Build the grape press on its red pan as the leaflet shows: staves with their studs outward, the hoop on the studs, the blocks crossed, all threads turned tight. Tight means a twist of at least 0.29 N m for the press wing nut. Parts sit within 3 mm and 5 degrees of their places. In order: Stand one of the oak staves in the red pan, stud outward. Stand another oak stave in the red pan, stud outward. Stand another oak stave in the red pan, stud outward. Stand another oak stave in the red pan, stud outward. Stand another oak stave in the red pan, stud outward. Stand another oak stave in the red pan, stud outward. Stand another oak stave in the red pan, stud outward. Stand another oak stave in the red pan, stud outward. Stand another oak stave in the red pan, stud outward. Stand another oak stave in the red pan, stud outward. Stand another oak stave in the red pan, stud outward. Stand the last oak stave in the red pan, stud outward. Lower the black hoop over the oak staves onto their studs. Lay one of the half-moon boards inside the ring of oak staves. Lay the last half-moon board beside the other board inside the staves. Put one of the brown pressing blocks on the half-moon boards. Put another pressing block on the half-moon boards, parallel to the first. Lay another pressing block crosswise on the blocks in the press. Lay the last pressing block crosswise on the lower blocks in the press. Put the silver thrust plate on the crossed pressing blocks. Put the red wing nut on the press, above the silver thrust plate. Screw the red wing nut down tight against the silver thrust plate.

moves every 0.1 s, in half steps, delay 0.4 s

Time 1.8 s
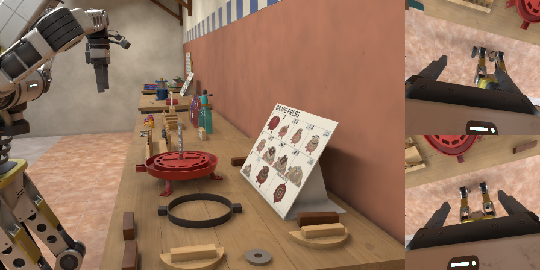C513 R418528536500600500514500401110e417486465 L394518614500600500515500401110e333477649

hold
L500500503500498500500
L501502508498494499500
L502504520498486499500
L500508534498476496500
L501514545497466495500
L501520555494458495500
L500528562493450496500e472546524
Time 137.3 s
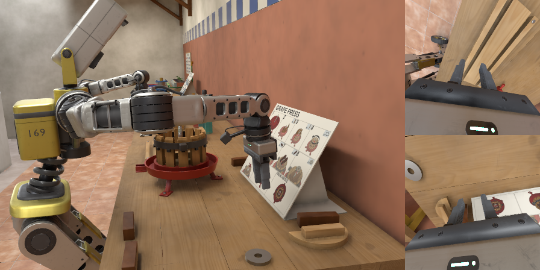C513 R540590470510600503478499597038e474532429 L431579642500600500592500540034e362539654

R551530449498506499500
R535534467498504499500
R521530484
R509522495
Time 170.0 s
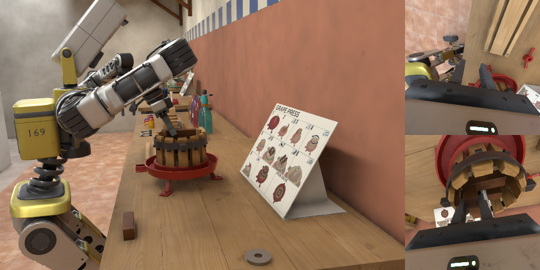C513 R473569547541591506485500599027e483504482 L422561605500600500599500515033e375530654

R499514507
R501516506
R500514503500498497500
hold
R498502499500500500500
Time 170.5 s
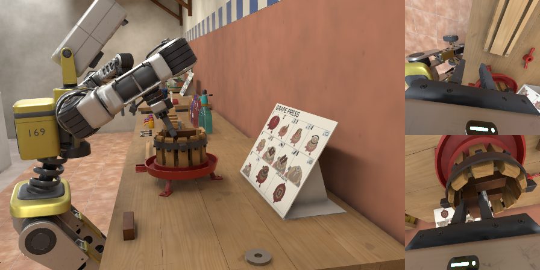C513 R473570548541591506485500599027e483504482 L422561605500600500599500515033e375530654

R500500500
hold
R500500500500500500510
R500500500500500500506
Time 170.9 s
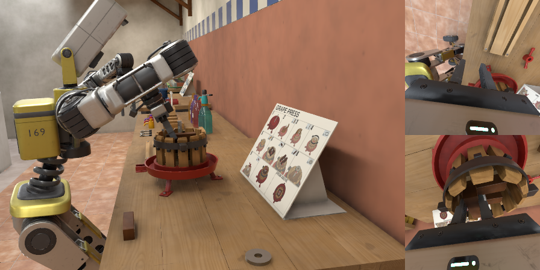C513 R473573548542590506485501599027e484505484 L422561605500600500599500515033e375530654

hold
hold
R500498500
R500488500
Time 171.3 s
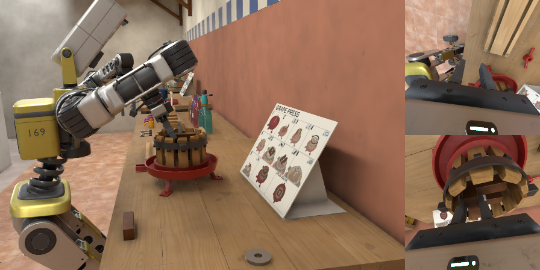C513 R473573548542591506485500599037e484505484 L422561605500600500599500515033e375530654

R500470500
R500442500
R501416498
R502402491
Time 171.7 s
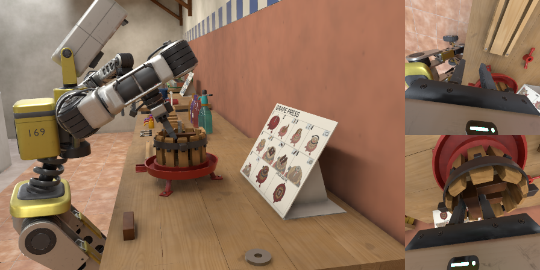C513 R473573548542591506485500599033e484505484 L422561605500600500599500515033e375530654

R504404483
R509430471
R512464463
R512512463
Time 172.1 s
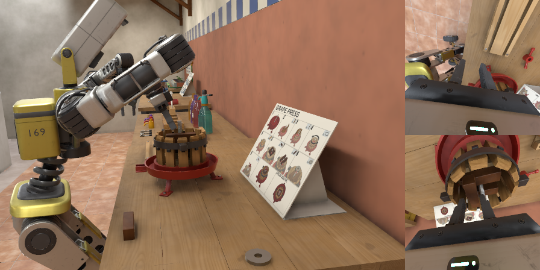C513 R473561548542591506485500599033e481501481 L422561605500600500599500515033e375530654

R509548471e507516472
R507558482
R504548493
R500534497
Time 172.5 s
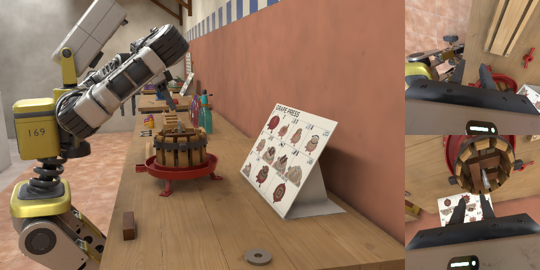C513 R475546542542591506485500599033e479497472 L422561605500600500599500515033e375530654

R498520499
R500508500
hold
hold
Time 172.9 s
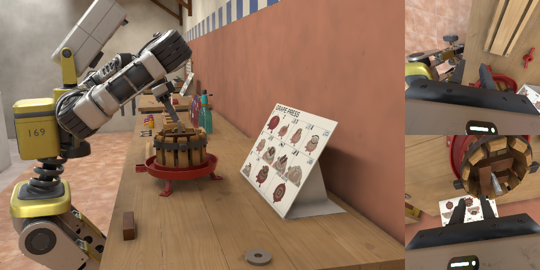C513 R476556538542591506485500599033e481501469 L422561605500600500599500515033e375530654

B499500499
B496500489
B491500472
B486501455
L501500498 B482501444
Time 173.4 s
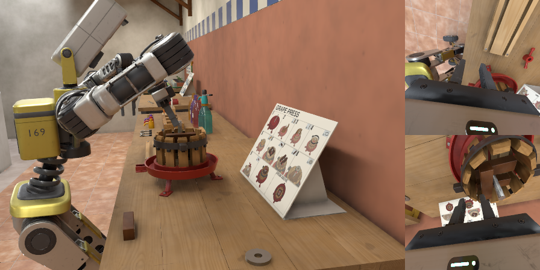C513 R476559538542591506485500599033e481502469 L422561605500600500599500515033e375530654

R498500499 L501500498 B480501440
B481501444
B485501456
B491500473
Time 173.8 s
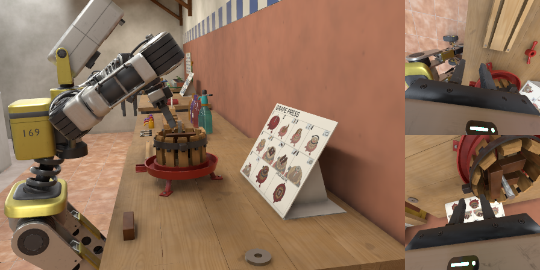C513 R474559530542591503492500600033e474502461 L425561601500600500600500508033e381530654

L500500503
R503500503
hold
hold
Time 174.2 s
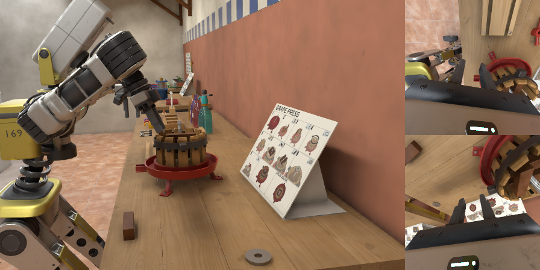C513 R466559513542591496509500600033e455502445 L429561591500600500600500491033e395530650

R498500499
hold
hold
R498504493500492500500 L505500512
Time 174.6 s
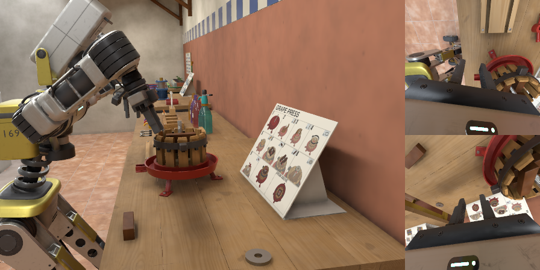C513 R465559512542591495510500599033e453502443 L430561590500600500599500490033e397530650

R496510483500482503503 L512498526
R490518468499464507500 L524496549
R484524453499450510500 L536494572
R479532441498438512500 L545494592
R477536434497432513503 L549494603
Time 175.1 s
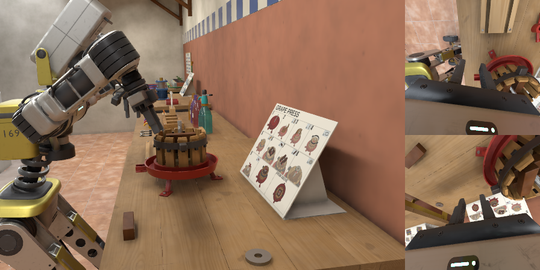C513 R465559511542591496508500600033e453502442 L430561591500600500599500490033e396530650

R477536431495428512500 L551494610
R478538430493426512500 L551494610
R476542428491426511500 L547496599
R476544428490428509503 L540498586
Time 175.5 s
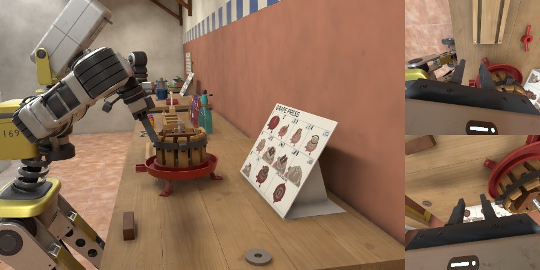C513 R462564502535593509474500597036e448513425 L437560605500600499599500490033e390533651

R476546425489428507500 L532504565
R476550425488426505500 L523510545
R476558423488426505500 L515512523
R479566425486428504504 L508510509
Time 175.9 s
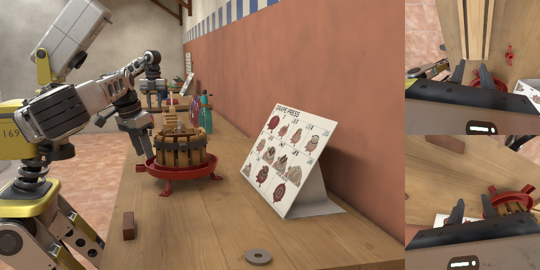C513 R457572486519596520428500569039e433529405 L447558628499600499599501490033e387535652

R481574432489436501500 L503506503501500498500
R485578443490446499500
R491568461493462499500
R495552481496480499500 L500500500
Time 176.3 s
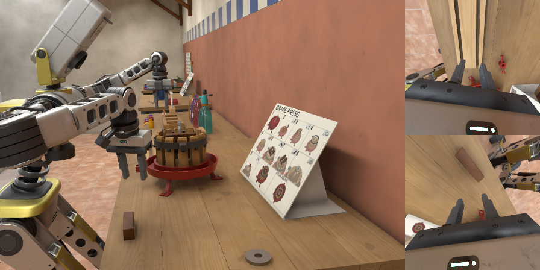C513 R452584470504598518403500522042e416538397 L452560639499600500599500490033e389536652

R498534493497492500500
R500520497
hold
hold
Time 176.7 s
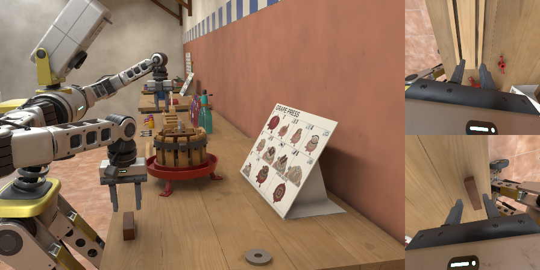C513 R448599458498599511401500483046e406541395 L453561639500600500599500490033e388536652

hold
hold
R500510500
R502520501
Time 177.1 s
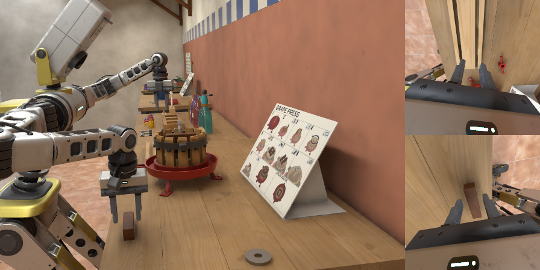C513 R448605457497599510402499479046e406542395 L453561639500600500599500490033e388536652

R502528501501502498500
R503528500
R500522500
R500514500500500500460
R500506500498500499460
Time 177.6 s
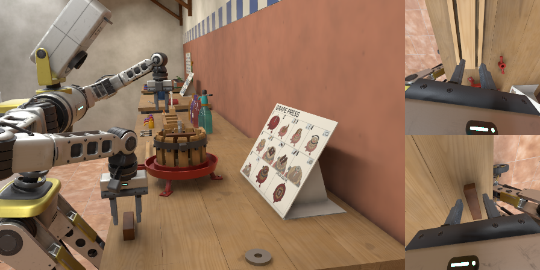C513 R448607457497599510402499480046e407542395 L453561639500600500599500490033e388536652

R500502500500500500460
R500500500500500500490
R500498500500500500490
R500486500500500500490
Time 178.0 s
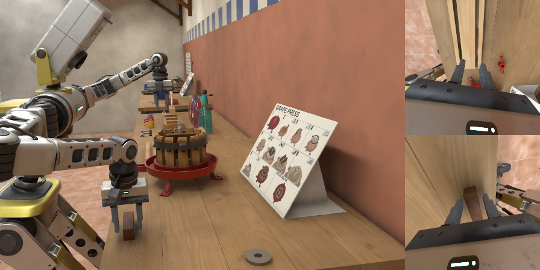C513 R449611457498599511402500480045e408542395 L453561639500600500599500490033e388536652

R502468501
R502442507500504500500
R503416518500508500500
R507400535500514500500
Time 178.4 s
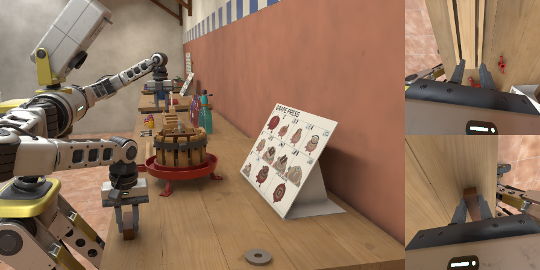C513 R449612457498599510402500480027e408542395 L453561639500600500599500490033e388536652

R511394553500522500500e567472517 Le498500499
R516400571500532500500e589454530
R519408583500538500500 Le496494499
R520418592499542502500
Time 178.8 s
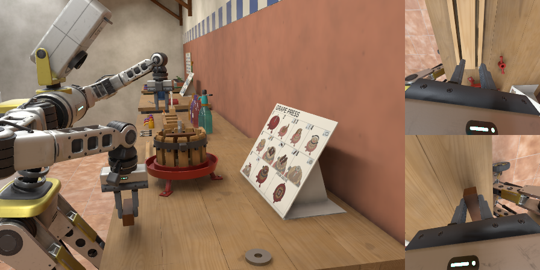C513 R449600459499599510401501483027e408541395 L453561639500600500599500490033e388536652

R521426600502544501500
R521436606501546498500
R523442610501548498500
R523448613501550498500
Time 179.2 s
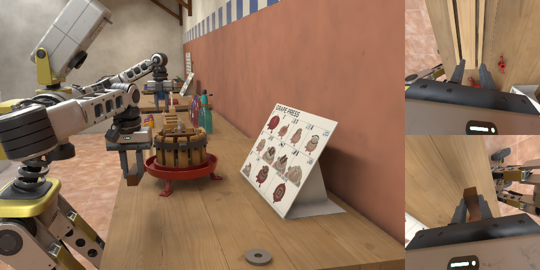C513 R452578473501599510400501505027e425532401 L453561639500600500599500490033e388536652

R523452613503552500500e548434611
R523456613501552498500
R525458614501552498500
R525462617501552498500 L500500500
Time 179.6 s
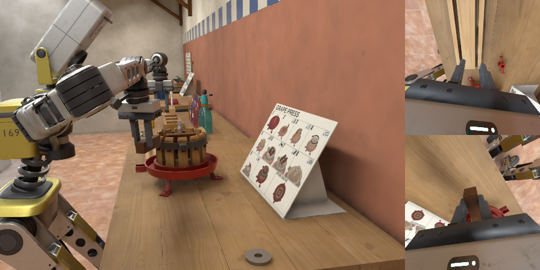C513 R457564496505600509408501538027e446517420 L453561639500600500599500490033e388535652

R525466617501552498500
R525470617501554498500
R525474617501554498500
R526484610501550498500
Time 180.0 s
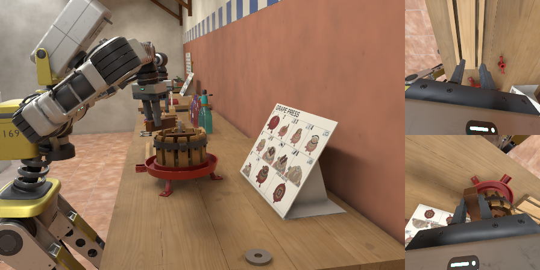C513 R461555517507599507425501567027e454504445 L453561639500600500599500490033e388536652

R523498597501544498500
R516524568501532498500
R511550537501518498500e499516538
R507574514
